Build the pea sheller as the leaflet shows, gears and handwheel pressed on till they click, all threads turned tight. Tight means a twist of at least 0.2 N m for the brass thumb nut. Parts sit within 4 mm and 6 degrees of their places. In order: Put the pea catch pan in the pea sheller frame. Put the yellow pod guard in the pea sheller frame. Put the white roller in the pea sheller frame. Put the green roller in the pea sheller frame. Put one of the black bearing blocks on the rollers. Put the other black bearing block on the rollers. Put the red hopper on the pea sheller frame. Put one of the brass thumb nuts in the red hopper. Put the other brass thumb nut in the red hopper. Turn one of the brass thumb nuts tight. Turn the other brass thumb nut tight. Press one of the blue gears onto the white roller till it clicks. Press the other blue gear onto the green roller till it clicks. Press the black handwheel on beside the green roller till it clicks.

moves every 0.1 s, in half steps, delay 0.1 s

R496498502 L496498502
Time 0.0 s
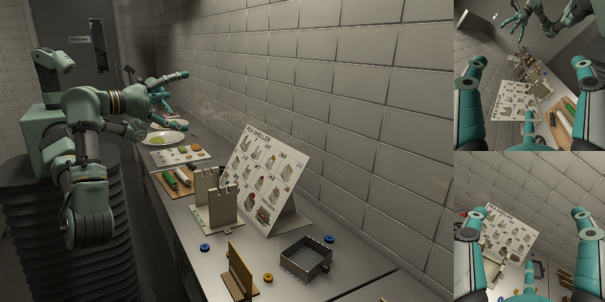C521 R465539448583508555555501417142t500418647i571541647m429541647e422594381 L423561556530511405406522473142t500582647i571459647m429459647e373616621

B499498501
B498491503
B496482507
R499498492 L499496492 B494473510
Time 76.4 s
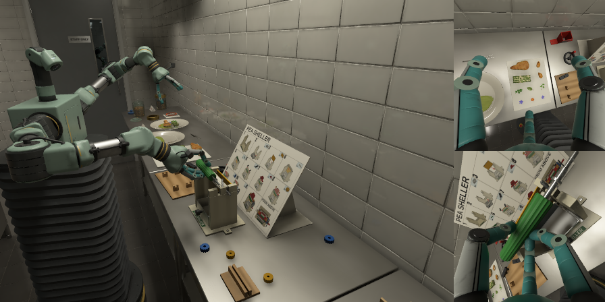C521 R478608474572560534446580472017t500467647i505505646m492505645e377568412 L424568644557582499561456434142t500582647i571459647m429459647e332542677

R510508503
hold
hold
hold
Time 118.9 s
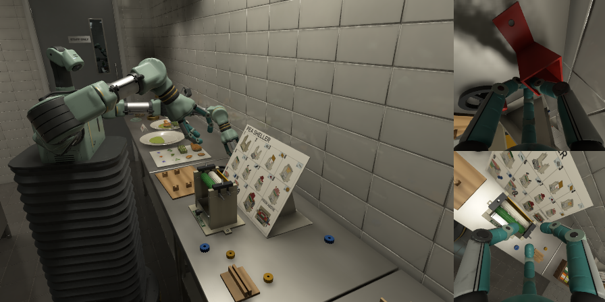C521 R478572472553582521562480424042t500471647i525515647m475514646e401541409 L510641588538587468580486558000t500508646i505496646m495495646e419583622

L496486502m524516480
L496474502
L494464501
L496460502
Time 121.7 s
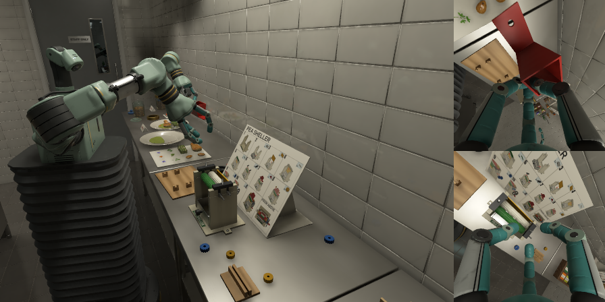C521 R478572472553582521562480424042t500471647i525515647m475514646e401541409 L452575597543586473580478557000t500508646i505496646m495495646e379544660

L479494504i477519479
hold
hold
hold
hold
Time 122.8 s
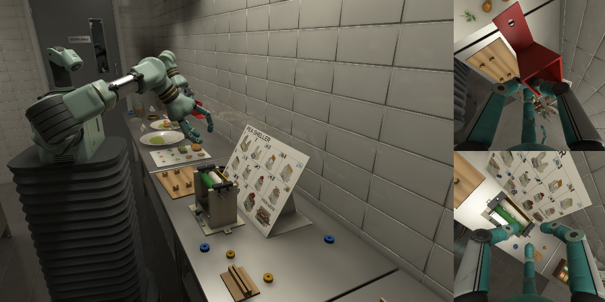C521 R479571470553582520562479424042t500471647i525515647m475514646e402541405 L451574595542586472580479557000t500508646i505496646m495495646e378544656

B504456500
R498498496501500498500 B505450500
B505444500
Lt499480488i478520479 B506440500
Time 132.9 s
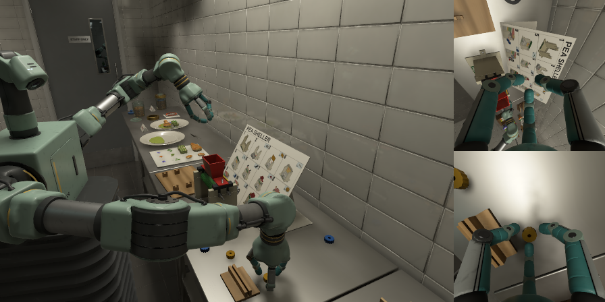C521 R526649400500599517585509448038t500473647i523514647m476513647e472572349 L479572526557582498549468581021t500519647i516491646m484490646e389549562

Rt500504500i496497500m505498500
Rt500505500i495497500m505497500
Rt500505500i495497500m506497500
Rt500505500i495497500m506497500
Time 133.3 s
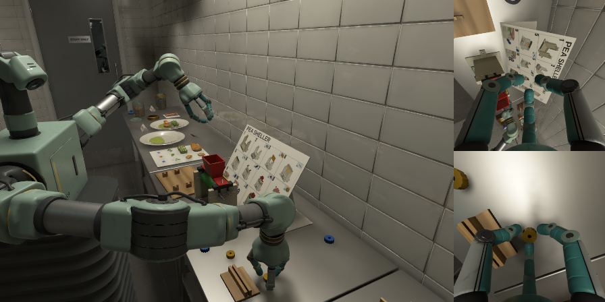C521 R526650400500599517585509448030t500477647i520511647m480511647e472572349 L479572526557582498549468581021t500519647i516491646m484490646e389549562

Rt500505500i495497500m506497500
Rt500505500i495497499m506497499
Rt500502499i496498498m504498498
Rt500506497i491495495m509495495
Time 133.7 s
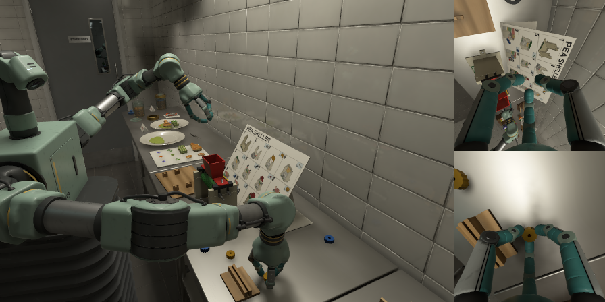C521 R526649400500599517585509448022t500481647i517509648m484509648e472572349 L479572526557582498549468581021t500519647i516491646m484490646e389549562

Rt500510495i486492492m514492492
Rt500511495i485492492m515491492
R498496499i486492493
R498492499m515493492
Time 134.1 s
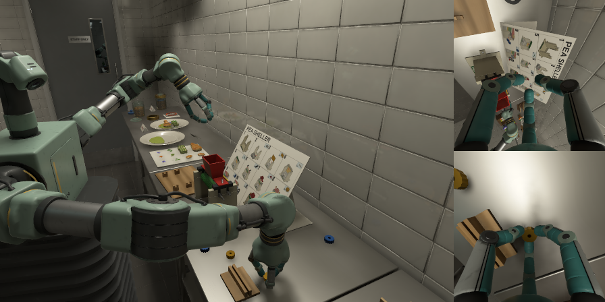C521 R526650400500599517585509448020t500482646i515509646m485508647e472572349 L479572526557582498549468581021t500519647i516491646m484490646e389549562

R498484499
R497470498
R497458498
R497454498
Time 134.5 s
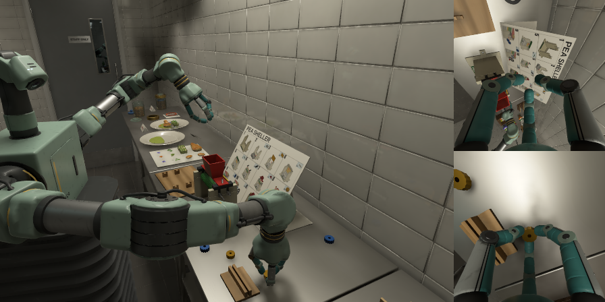C521 R526647400500599517585509448020t500482646i516509647m485508647e471570349 L479572526557582498549468581021t500519647i516491646m484490646e389549562

R497460498
R497474498
hold
hold
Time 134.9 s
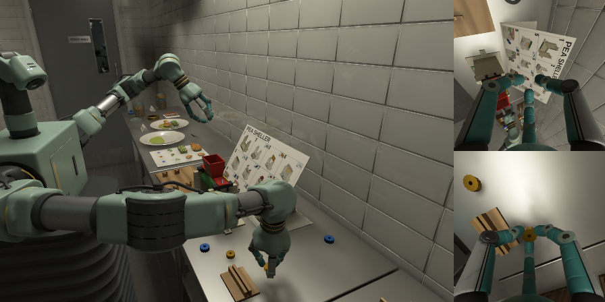C521 R526641400500599517585509448020t500482646i516509647m485508647e471566348 L479572526557582498549468581021t500519647i516491646m484490646e389549562

R498496499
hold
R497494498 L498496493t500504500i504497500m496498500
R493480492501502496500 L502490481502502501500t500508500i507496500m493496500
R490460487502504491500 L506484462504504505500
R484424475502508484500 L515478426506510512500
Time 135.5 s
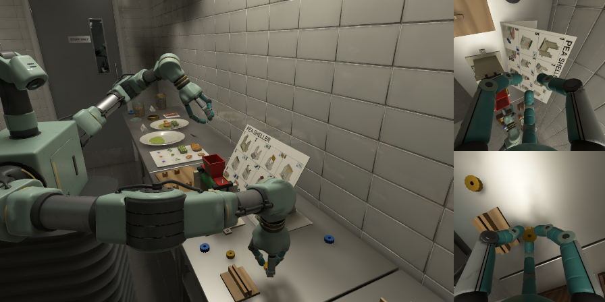C521 R526639400501598517585508448020t500482646i516509647m485508647e471566347 L480572525556583498549468581032t500525647i521488646m480488646e390548562

R476396462503512480500e464432435 L525478394508514516500e583436440
R471370448505516476500 L533486367510518520500e602434421
R466362442506518475500 L537496355512518521500
R462358437505518474500 L537512350510520523500
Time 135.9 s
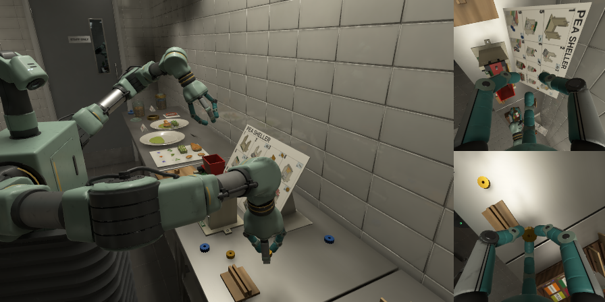C521 R523621393515597519581499441020t500482646i516509647m485508647e465555335 L484569507547588498559470575037t500527647i523487646m477486646e402539553

R461360436506516472500 L538526353509522524500
R458362433506516472500 L537540358508522523500
R456366432508516473500 L537548360506522522500
R456372429506516475500 L535556364506522522500
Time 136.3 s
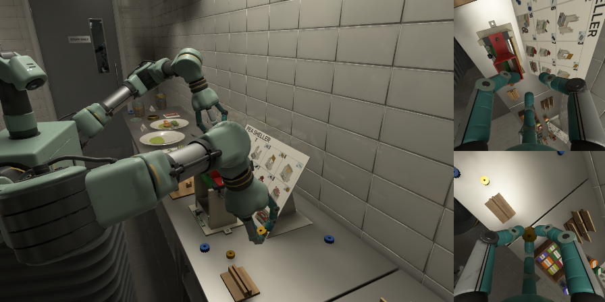C521 R517597382534592520573488433020t500482646i516509647m485508647e451544319 L491575481533594498572476565037t500527647i523487646m477486646e422532535

R456382429508516476500 L534564365505522524500
R458402433507514478500 L532574371503522522500
R462424441506510482500 L530582377503522522500
R471452456504508488500 L527590385503524522500
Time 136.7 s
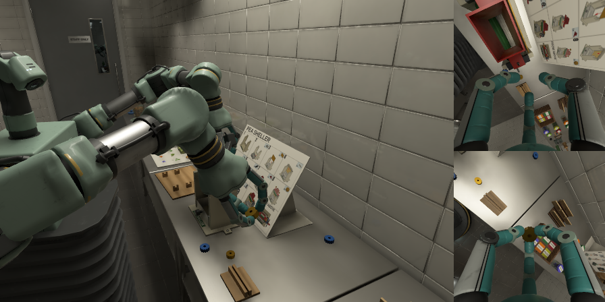C521 R510577369549585521565481426020t500482646i516509647m485508647e437540306 L498587457519598497583485554037t500527647i523487646m477486646e438535514

R480472473 L523598390502524521500
R490486487500502497500 L520608397500524523500
L517616408499522522500
L512620421499522522500
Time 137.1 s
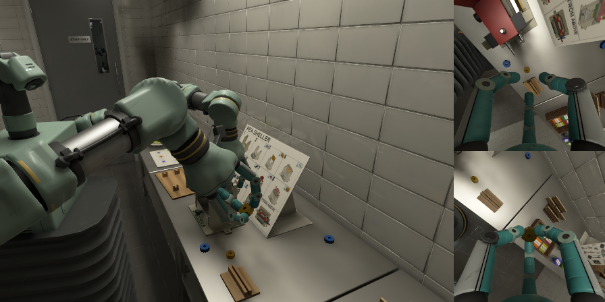C521 R508572364553582521562480424020t500482646i516509647m485508647e431541301 L502605438504600497591498541037t500527647i523487646m477486646e450545493

L505624434498522519500
L498618449498520519500
L495610464498518516500
L492590477498514513500
